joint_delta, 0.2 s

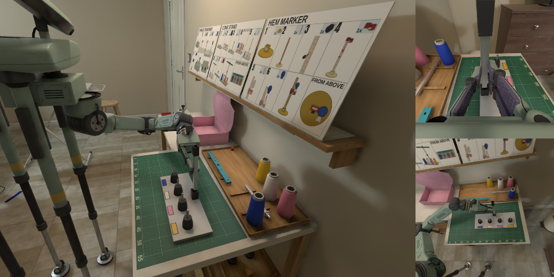R joints -52 67 79 127 76 49 26, 600 -291 135, -3 -92 -39, -100 3 0, 13. Torso joints 619. Base. Camera 442 -892 549, 29 85 -43, 95 -31 4

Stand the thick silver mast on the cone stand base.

R494490505498496503518487 B500500500
